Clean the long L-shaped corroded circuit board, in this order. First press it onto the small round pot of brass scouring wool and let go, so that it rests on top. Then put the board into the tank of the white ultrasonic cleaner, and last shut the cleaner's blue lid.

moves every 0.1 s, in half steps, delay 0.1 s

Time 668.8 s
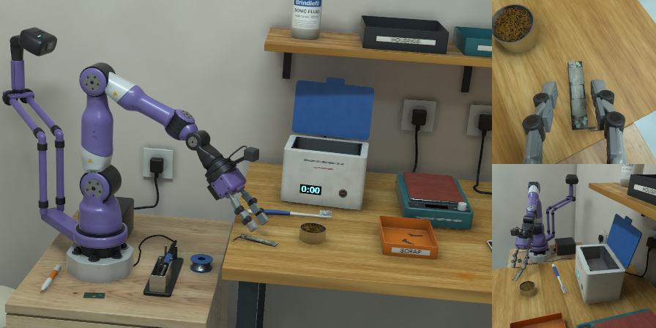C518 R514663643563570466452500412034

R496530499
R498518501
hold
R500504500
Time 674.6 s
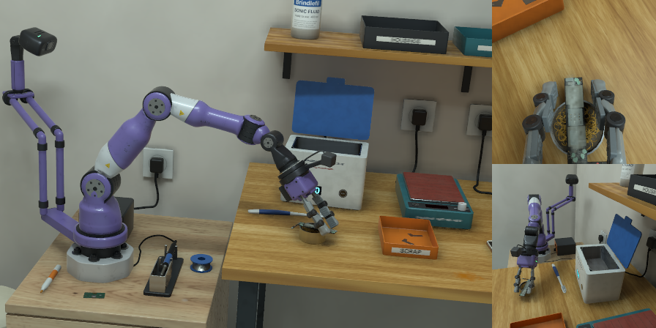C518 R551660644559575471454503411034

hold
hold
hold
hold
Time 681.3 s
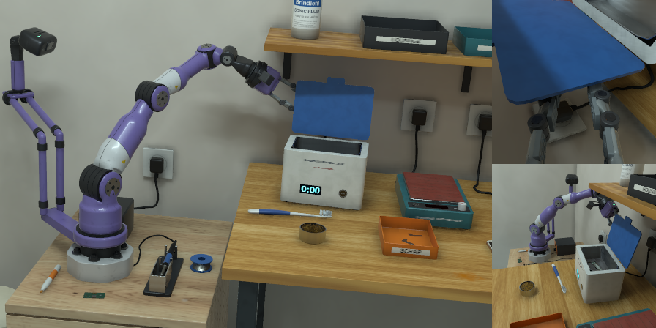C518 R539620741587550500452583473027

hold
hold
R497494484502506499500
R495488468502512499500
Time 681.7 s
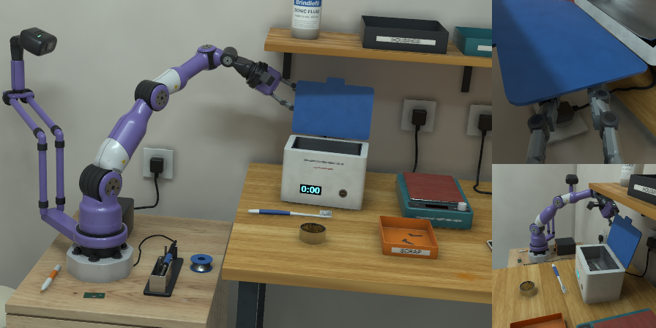C518 R540620740587549500453584473027

R496486456496512499500
R498488449487510499500
R498500449478504504500
R495512454471496508500
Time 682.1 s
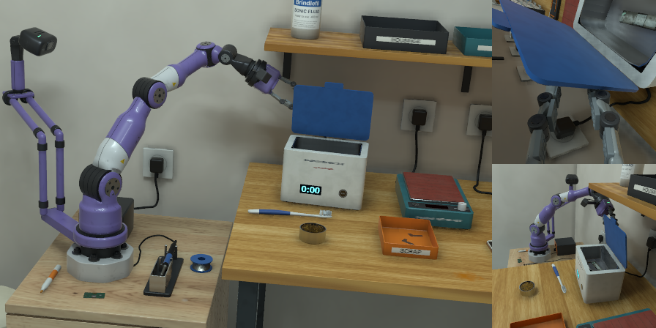C518 R539617732587548491451583474027

R495518462470492513500
R496524470469492515500
R495528476469490515500
R496530480471488515500
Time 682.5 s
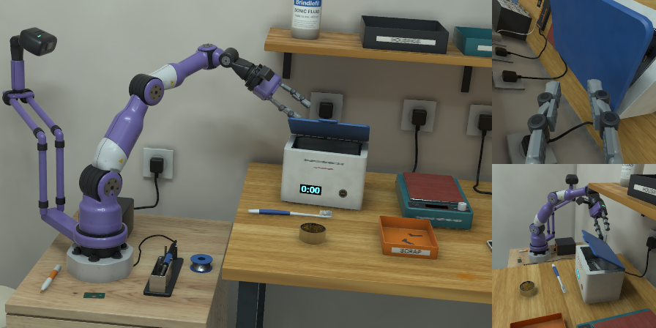C518 R538621723584552484447571453027

R496530485473488516500
R496532487473488516500
R497530488477490515500
R495524491482492511500
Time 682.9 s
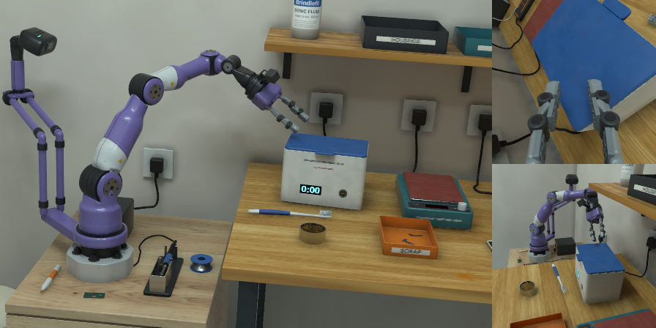C518 R537628719579558479445550433027

R496514495491496507500
hold
hold
R480482497503502497540
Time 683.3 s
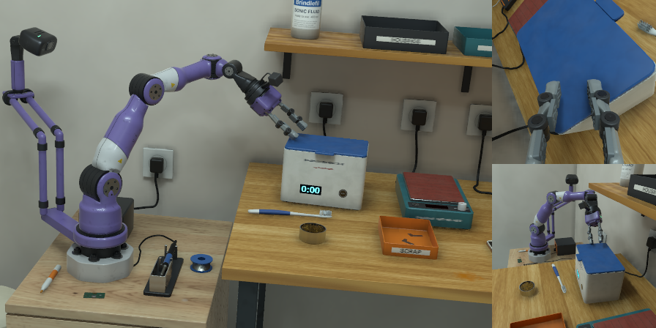C518 R537631718577560478445544429027

R457462496507506494540
R430458497503504497540
R415464500499500502540
R420476498497498505540
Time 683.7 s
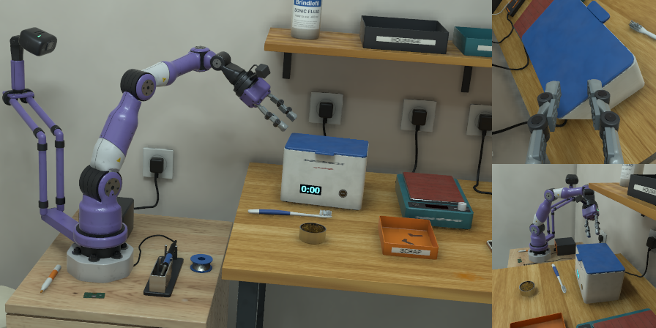C518 R528624717578559478445547431028

R439488497495496506539
R468496499
hold
R499502498
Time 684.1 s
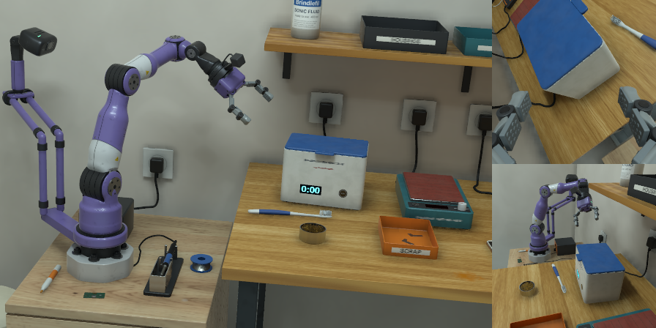C518 R515621717577560478445544429081

hold
hold
hold
hold
hold
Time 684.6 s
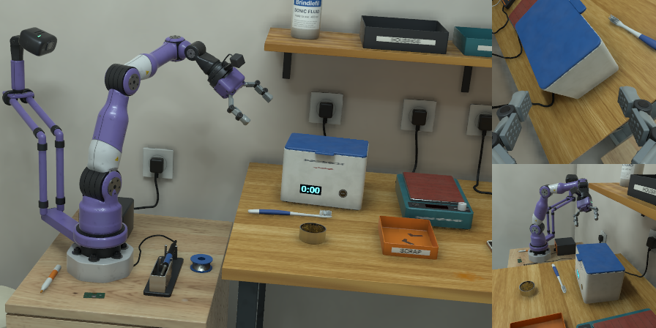C518 R515621717577560478445544429081

hold
hold
hold
hold
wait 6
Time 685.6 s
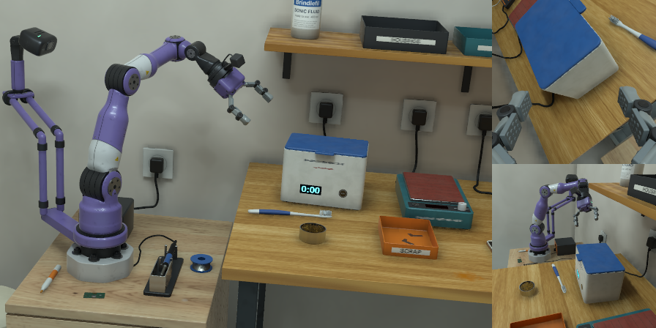C518 R515621717577560478445544429081

done
